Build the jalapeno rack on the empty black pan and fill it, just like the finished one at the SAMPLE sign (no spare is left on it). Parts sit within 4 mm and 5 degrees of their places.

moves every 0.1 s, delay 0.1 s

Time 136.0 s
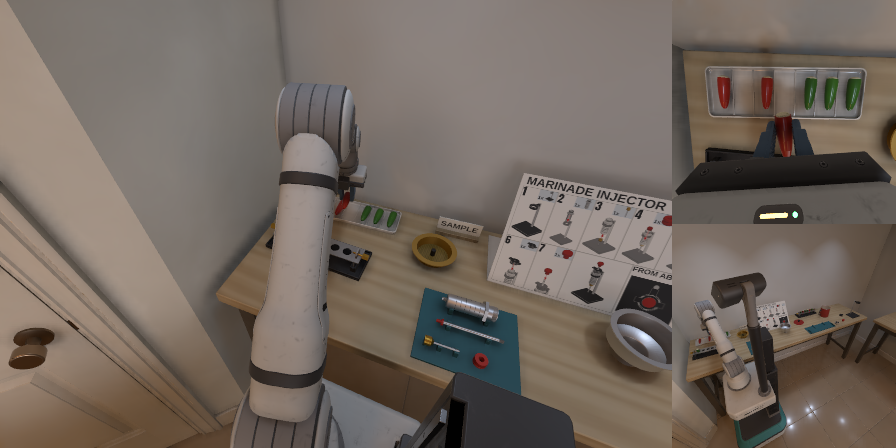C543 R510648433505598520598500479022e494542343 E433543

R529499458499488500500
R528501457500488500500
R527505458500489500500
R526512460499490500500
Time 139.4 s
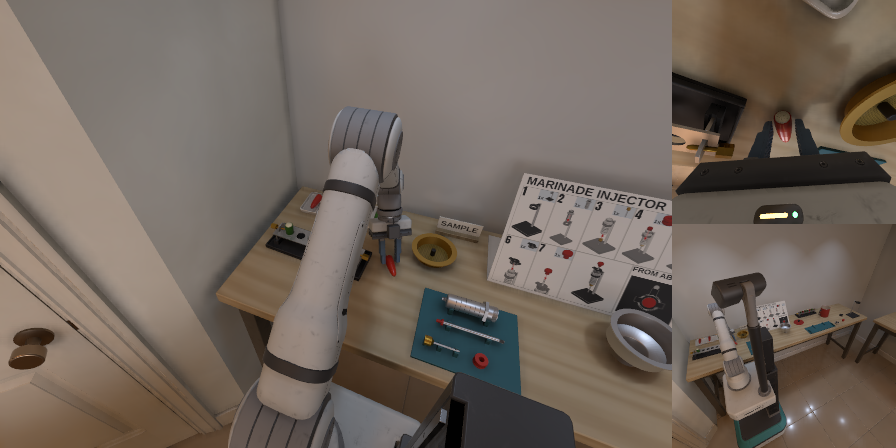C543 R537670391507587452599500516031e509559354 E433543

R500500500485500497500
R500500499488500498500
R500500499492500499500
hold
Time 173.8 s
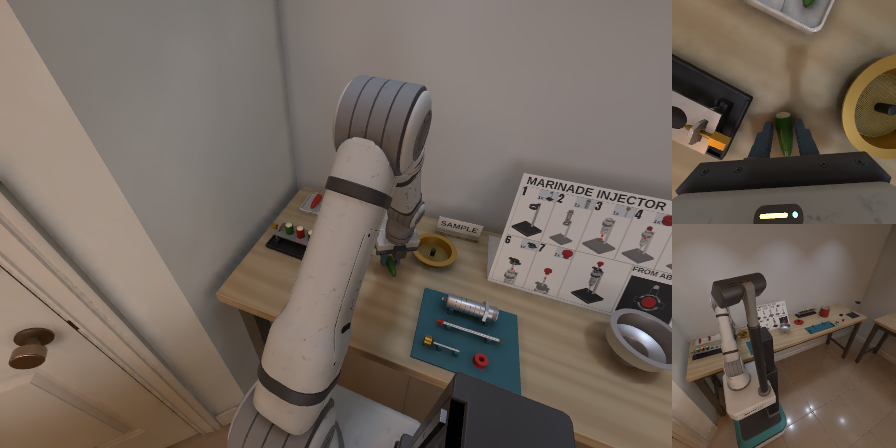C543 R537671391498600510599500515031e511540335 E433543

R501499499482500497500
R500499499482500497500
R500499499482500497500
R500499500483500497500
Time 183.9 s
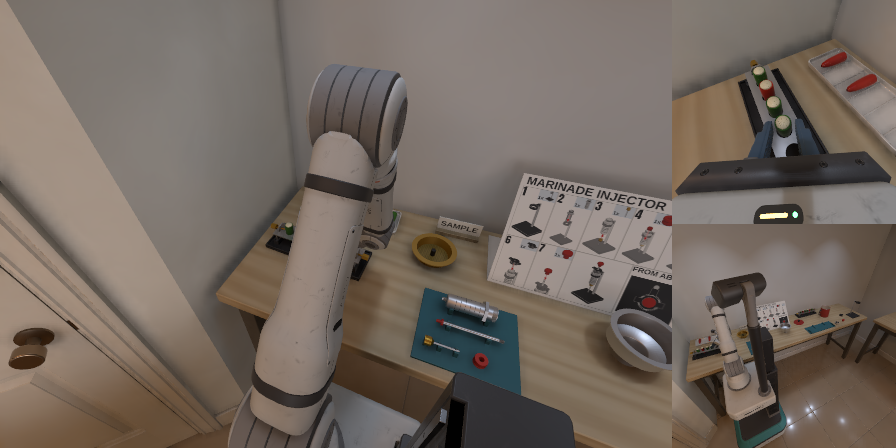C543 R490655402447566553571500570031e504534330 E433543

R517471518495508499500
R525474527493512499500
R527478531492514499500
R524483528491515499500
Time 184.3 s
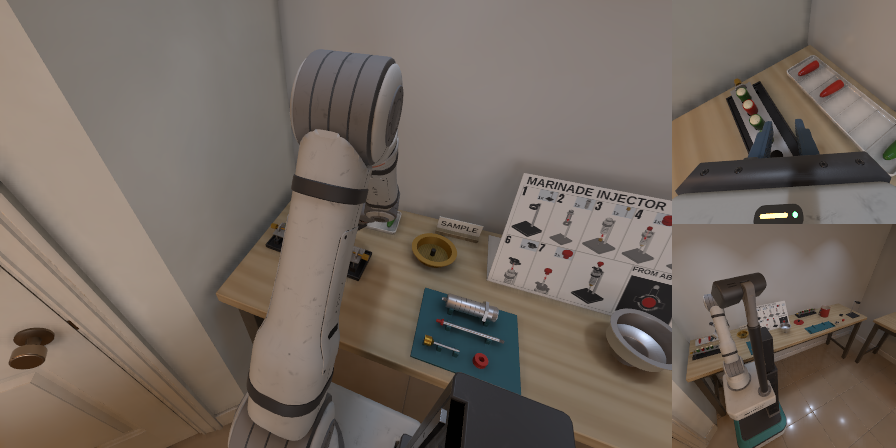C543 R499643413457572554581505558031e502530324 E433543

R519489523491516498500
R515494520491516498500
R512497518491516499500
R510499516491516499500
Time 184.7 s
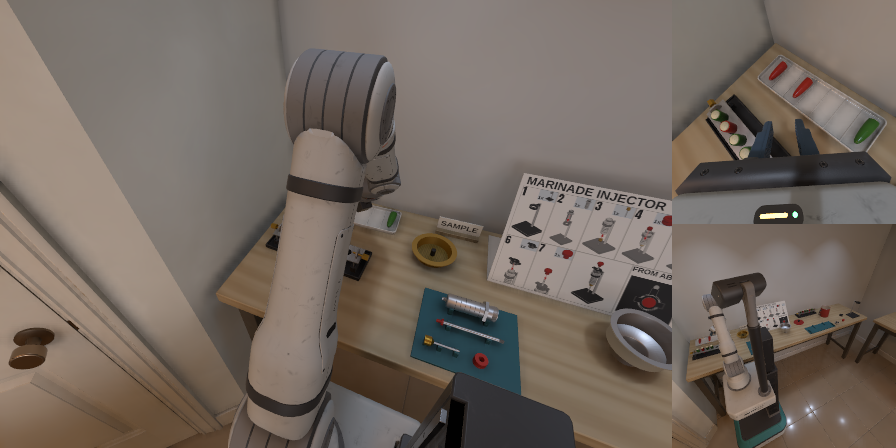C543 R506640422471580552593510537031e500531326 E433543

R508500515491516498500
R505501515491515498500
R504501515491516499500
R504501515491516499500
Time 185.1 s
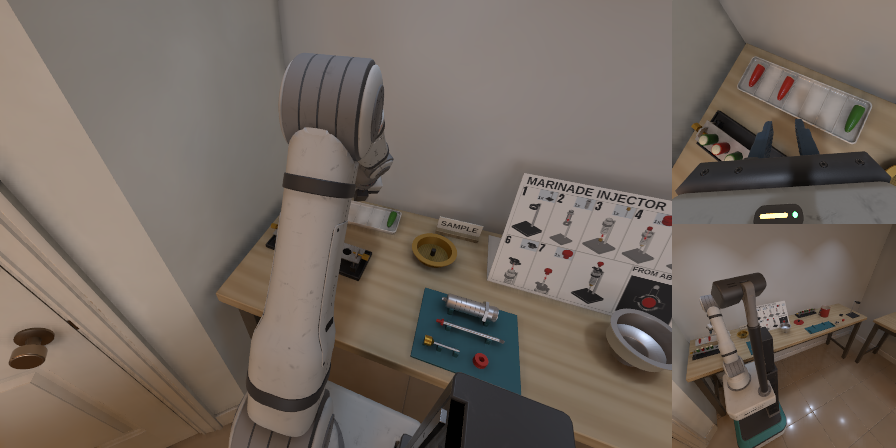C543 R509640429485588546599510513031e497533330 E433543

R503501515491516498500
R501501515491516498500
R500505517491515499500
R498509520492515499500
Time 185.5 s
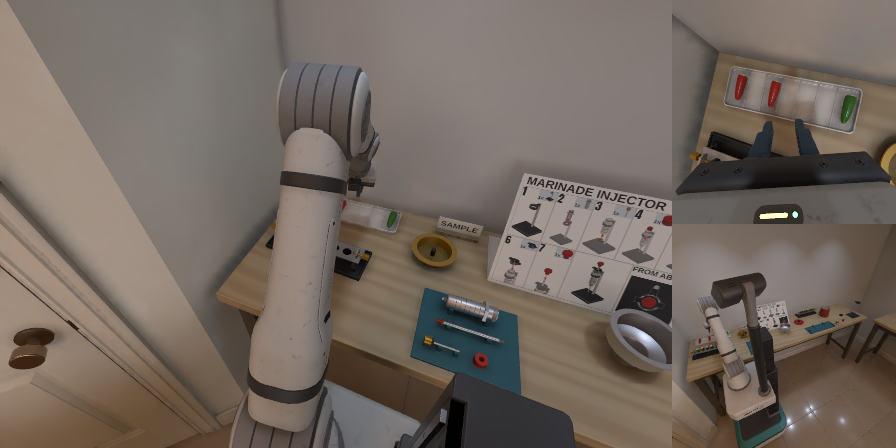C543 R509641436496593536599508489031e495537337 E433543

R495517524492515498500
R491523528492515498500
R489529532492515499500
R488533532493514499500
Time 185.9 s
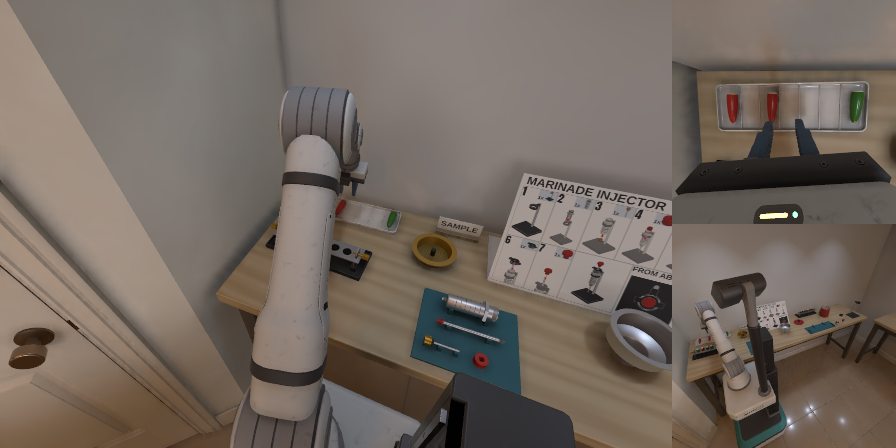C543 R506650448505597524594503467031e492550352 E433543

R490532524495510499500
R494527514497505499500
R498515506499502500500
hold
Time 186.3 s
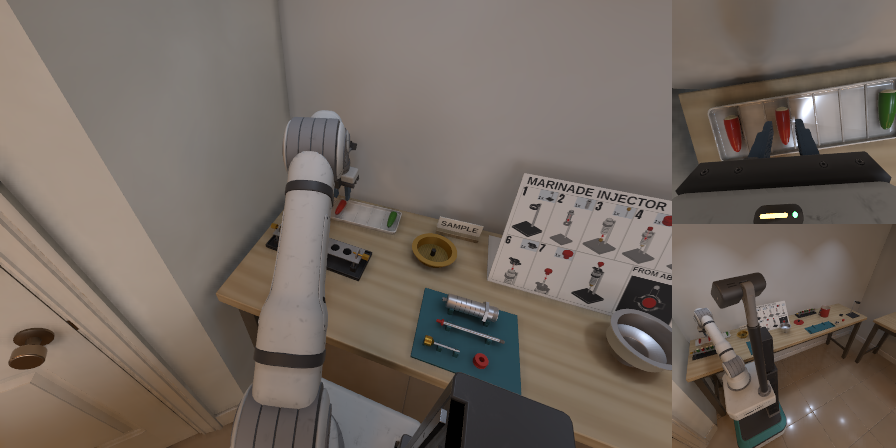C543 R503662455508598517591500458031e490563361 E433543

hold
hold
hold
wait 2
R500502500
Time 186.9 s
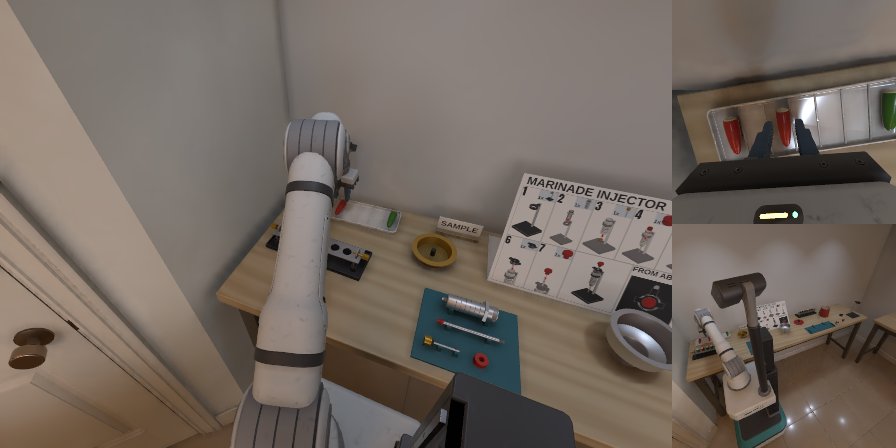C543 R503662455508598517591500457031e490563361 E433543

R500506501500499500500
R500512501
R500516501501499499500
R500517500
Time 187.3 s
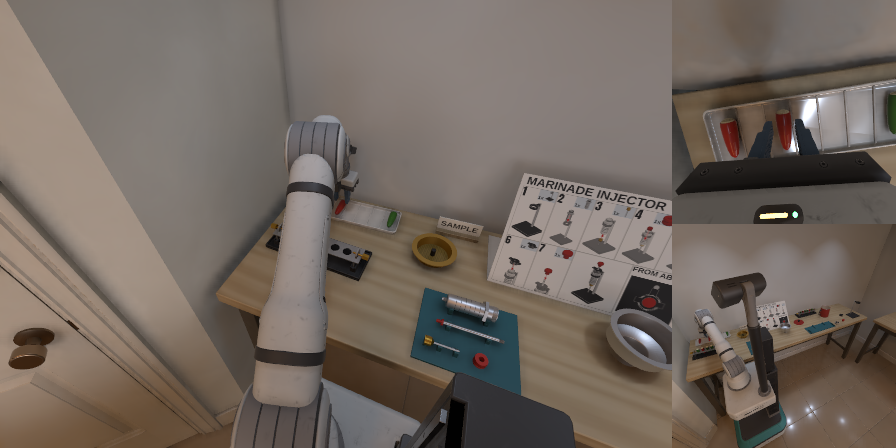C543 R503666455508598518591500459031e490565363 E433543

R500514500500499500500
R500508500
hold
hold
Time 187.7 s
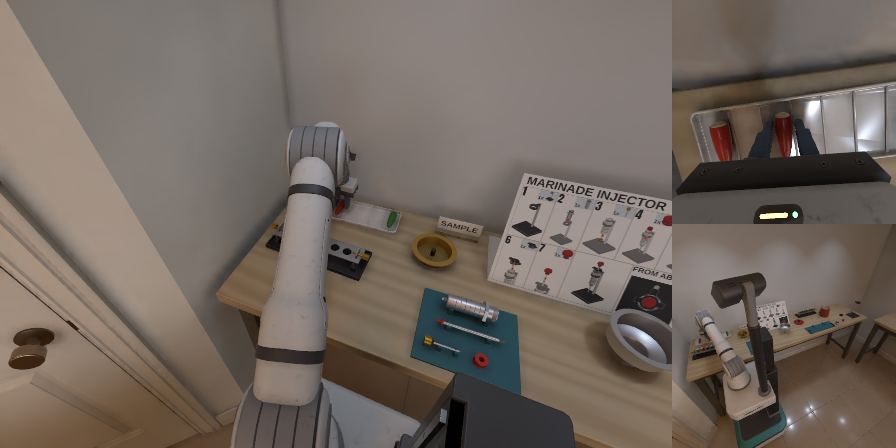C543 R503670455508598518591500459031e491567364 E433543

R500500500500500500497
R500500500
R500500500500500500497
hold
R500499500500500500497
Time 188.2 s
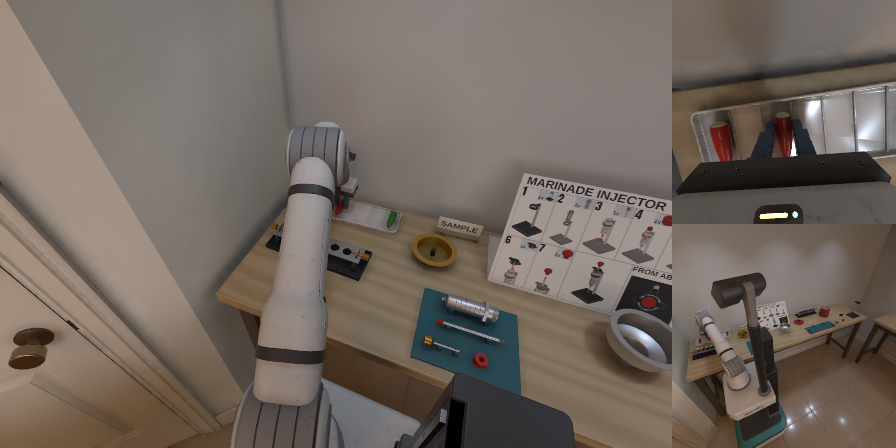C543 R503670455508598518591500459026e491567364 E433543

hold
R500500500500500500497
hold
hold
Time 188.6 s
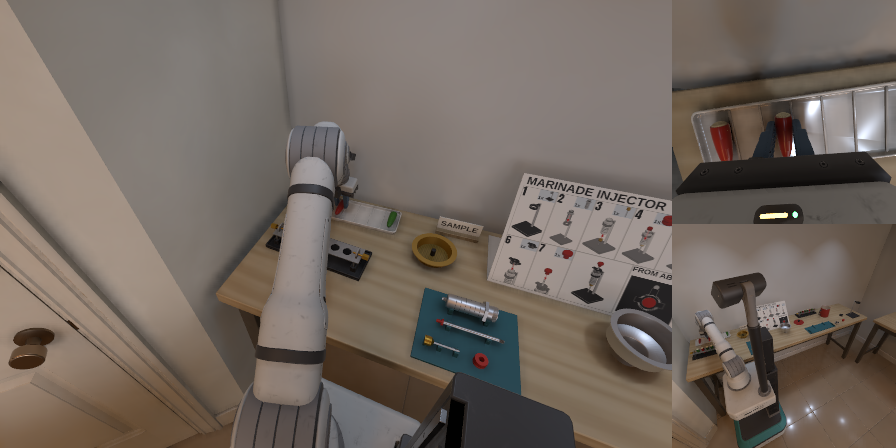C543 R503670455508598518591500459023e491567364 E433543

hold
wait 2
R500493500
R501485498
R504476493500499500500
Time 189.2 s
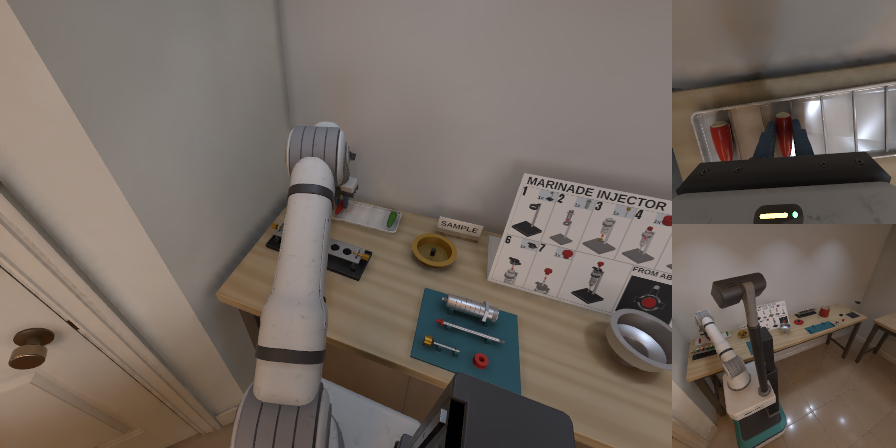C543 R503668455508598518591500459022e491565363 E433543

R508471485500497500500
R513468475500494500500
R518468466500492500500
R521471461500491500500
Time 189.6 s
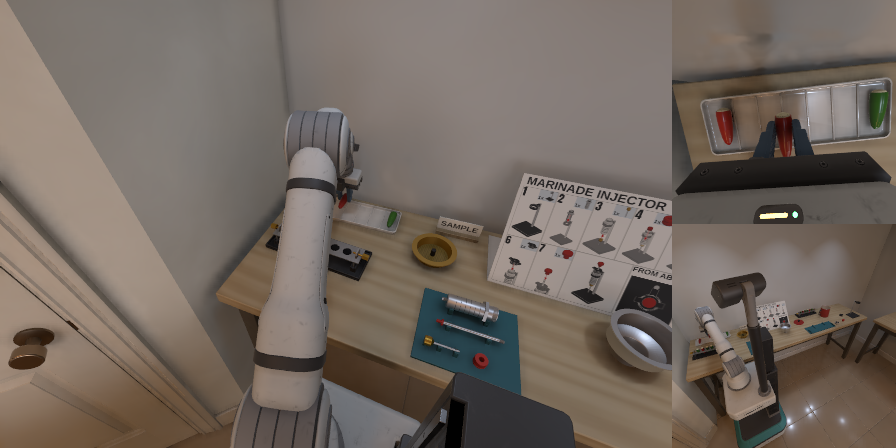C543 R507656447507598519594500465022e493552353 E433543

R521475460500490500500
R522484458499488500500
R523493455499487500500
R525499454500487500500
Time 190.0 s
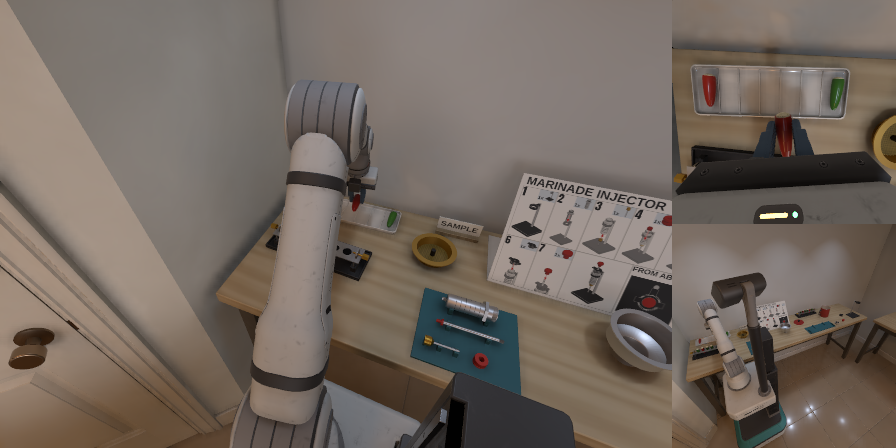C543 R517647429504598520598500481022e498539339 E433543

R525501454500487500500
R523508456499488500500
R522517458499489500500
R521526461499490499500
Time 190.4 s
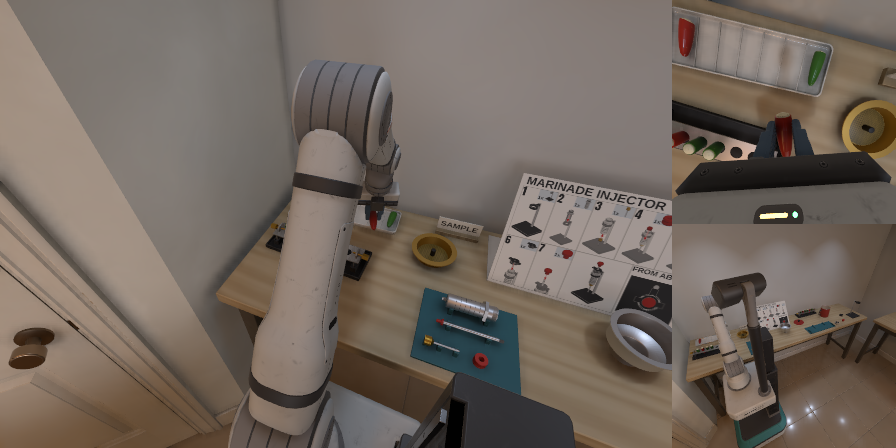C543 R527649410500598520600500500022e503533329 E433543

R520530463500491499500
R517533467500492500500
R515532472500493500500
R509528483
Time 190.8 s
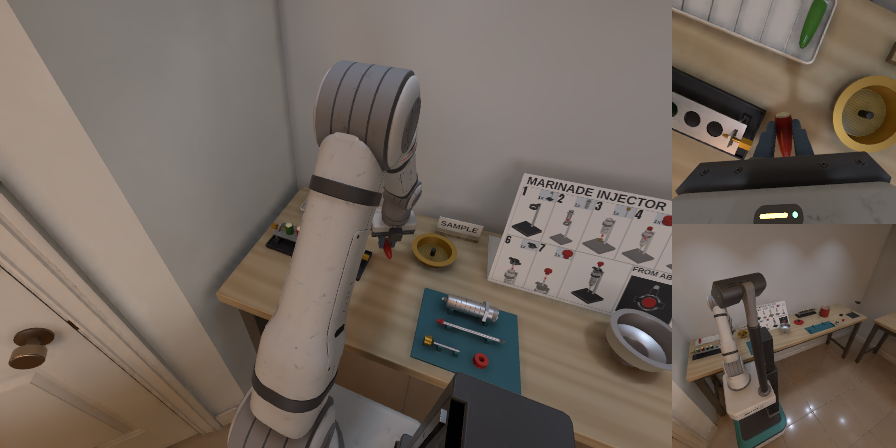C543 R536663394497598520599500513022e510535329 E433543

R503521494
R500513500
R500507501
hold
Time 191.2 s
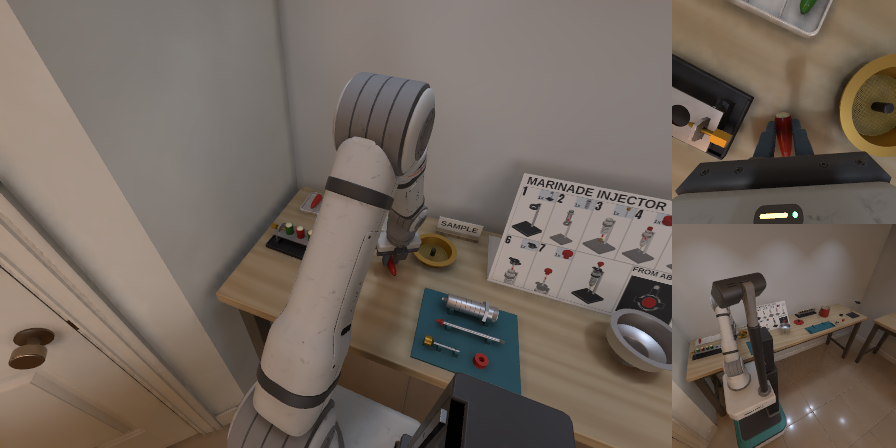C543 R537671391497598520599500515022e512538332 E433543

hold
hold
R500500500500499500509
hold
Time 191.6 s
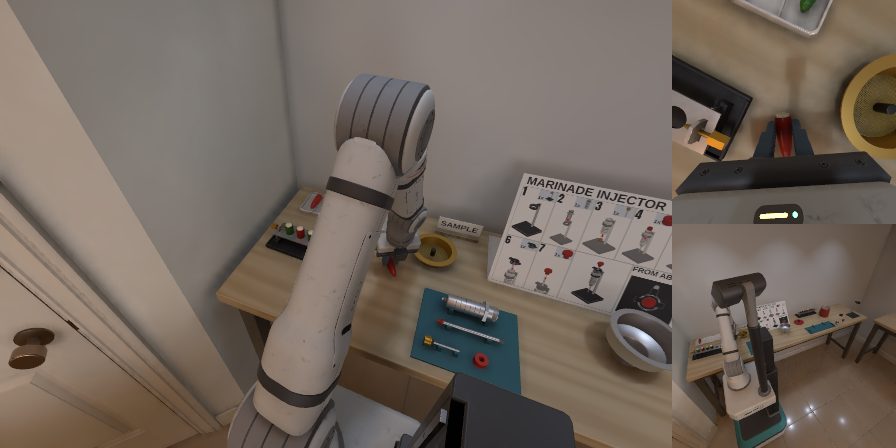C543 R537671392497598520599500515022e513538332 E433543

hold
hold
hold
hold
R499499500498500500500
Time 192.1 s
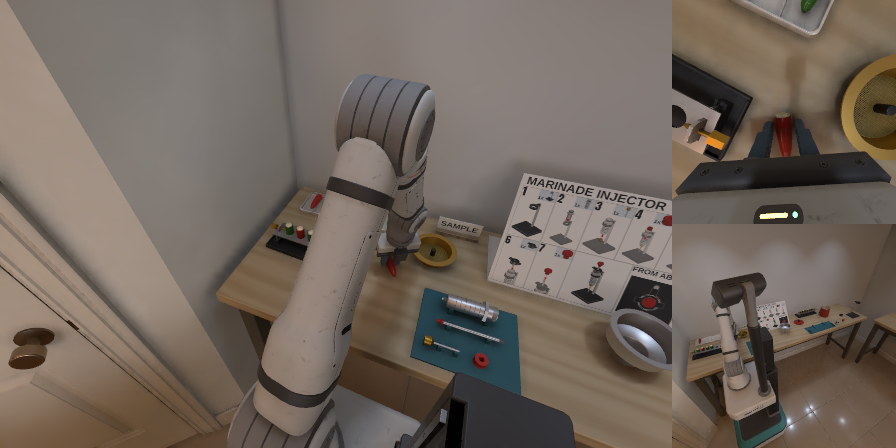C543 R537671392497598520599500516031e513538332 E433543

R499499500494500499500
R499500500490500499500
R500500500486500498500
R501499499483500497500
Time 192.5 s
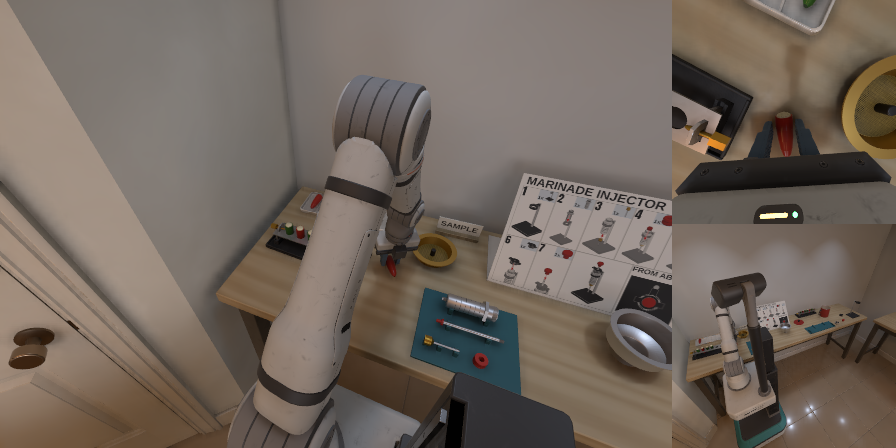C543 R537671391498600509599500516031e511540335 E433543

R500499499482501497500
R500499499482501497500
R500499499482500497500
R500499500482500497500
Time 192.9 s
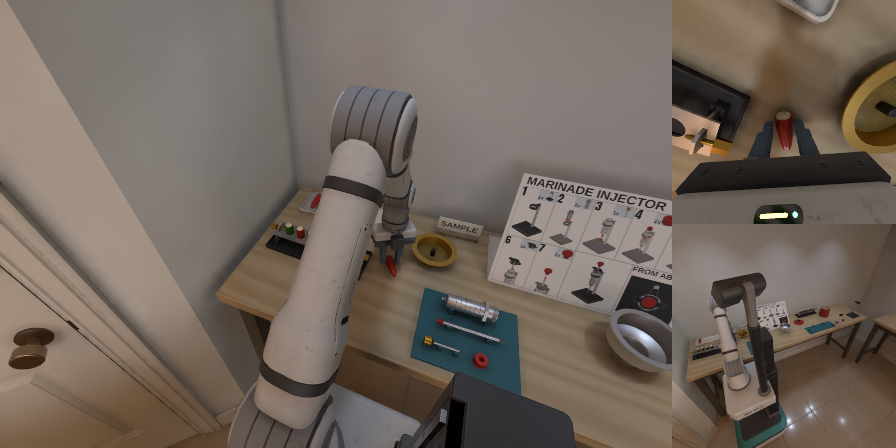C543 R537671391503598483599500515031e510546343 E433543

R500499500483500497500
R500499499483500498500
R500499499482500498500
R500500500482500498500
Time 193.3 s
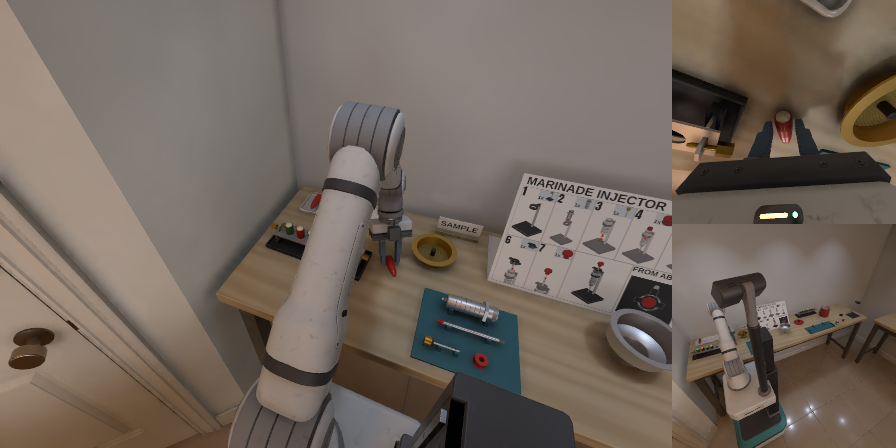C543 R537670391506590458599500515031e510556352 E433543

R500500500483500497500
R500499499485500497500
R499499499488500498500
R500500499492500499500
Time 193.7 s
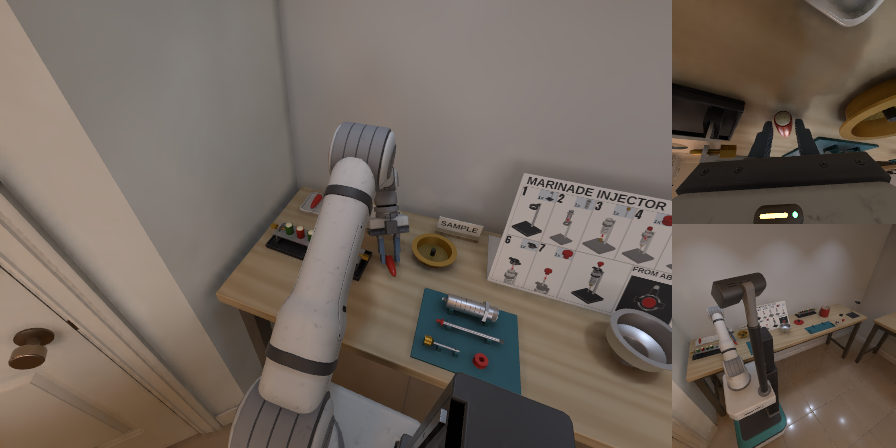C543 R537670391510577438599499515031e509566359 E433543

hold
hold
hold
R500500500500500500497
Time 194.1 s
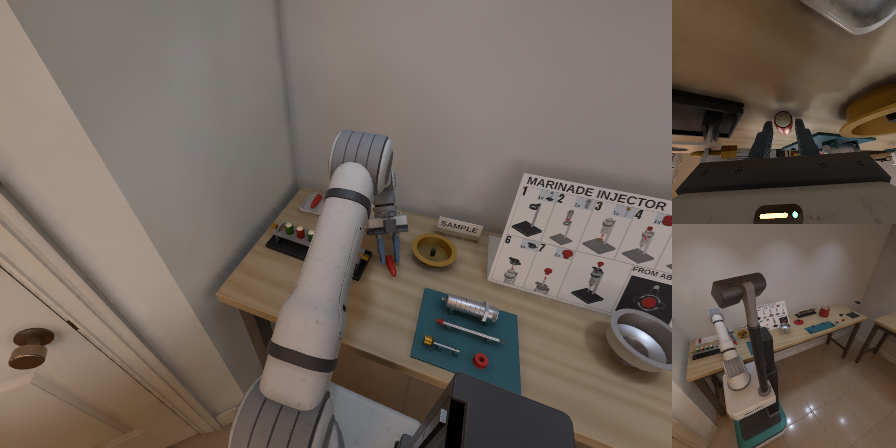C543 R537670391510574434599500515031e509568360 E433543

hold
hold
R499499501500500500497
hold
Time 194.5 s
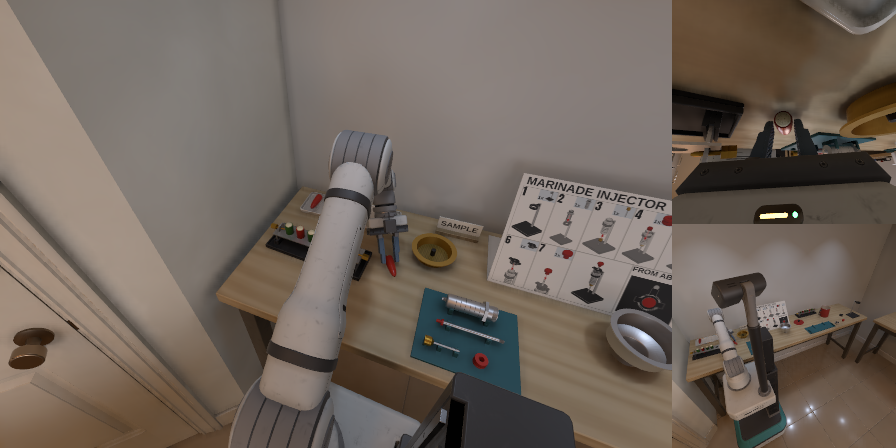C543 R537670391510574434599500515025e509568360 E433543

R500500500500500500497
hold
R500500500500500500497
R500500500
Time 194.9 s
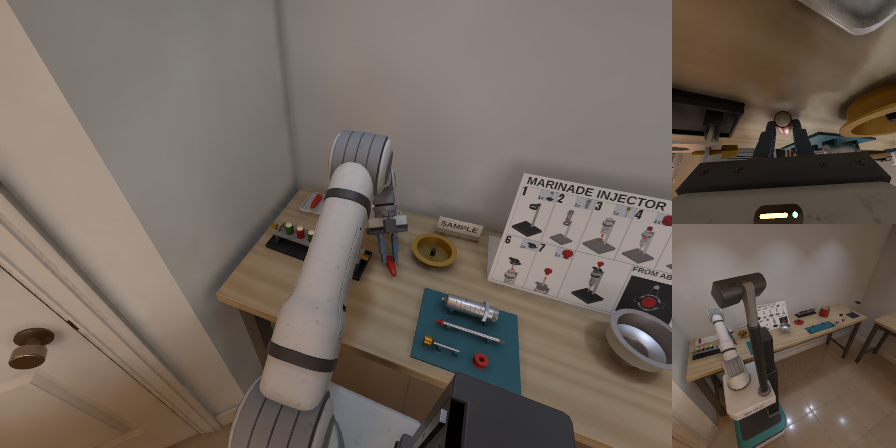C543 R537670391510574434599500515022e509568360 E433543

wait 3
R500494500
R500486499
R496477496503499501500
R492471492507499503500
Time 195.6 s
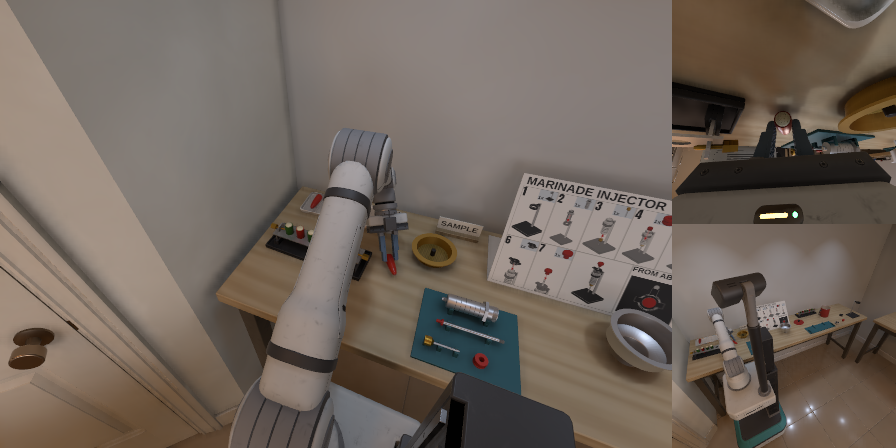C543 R537666390510574434599500515022e508563358 E433543

R486468488511497505500
R482469484514496506500
R480473485516496507500
R482478487517496507500
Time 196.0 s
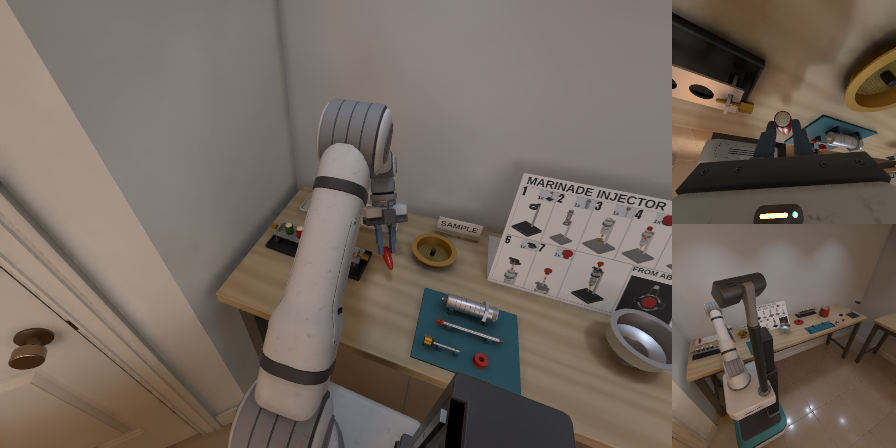C543 R531653385507586449598504520022e503543342 E433543

R485484491517496507500
R486488495516496507500
R488492498516496506500
R489495500516496506500
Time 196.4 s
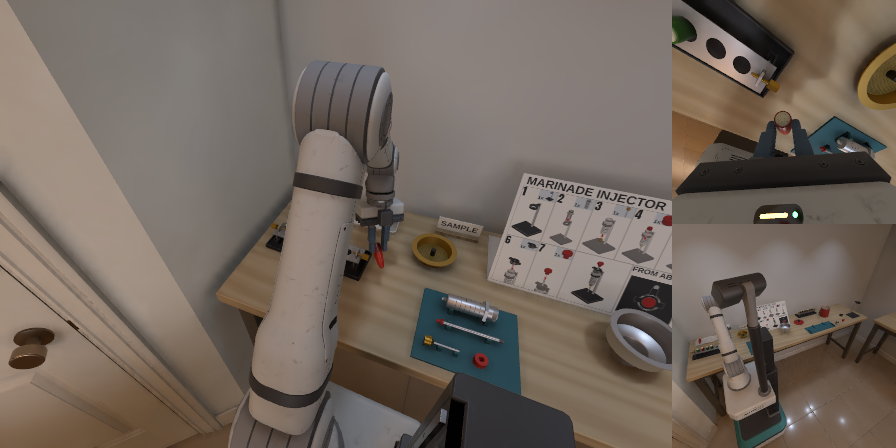C543 R524646382500596472596508528022e500531327 E433543

R489496501516496507500
R489495502517496507500
R489495503517496507500
R488495504516496507500
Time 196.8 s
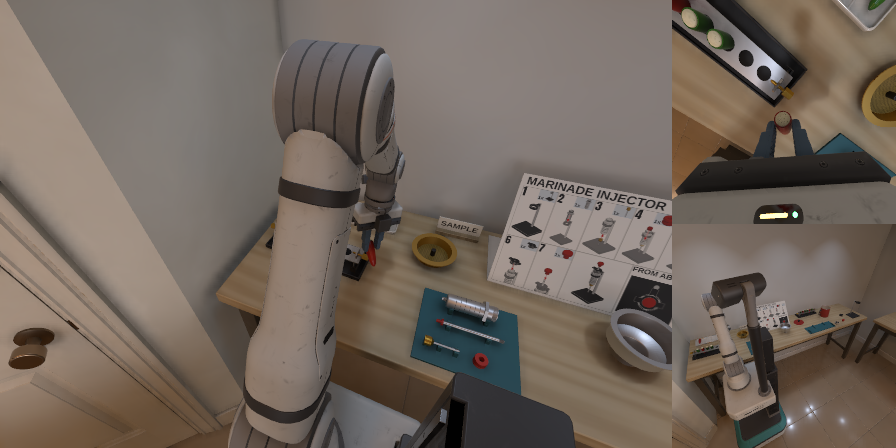C543 R519645382491600497593509536022e498526316 E433543

R489495505516495507500
R488494506517495507500
R488493507517496507500
R487494508516496507500
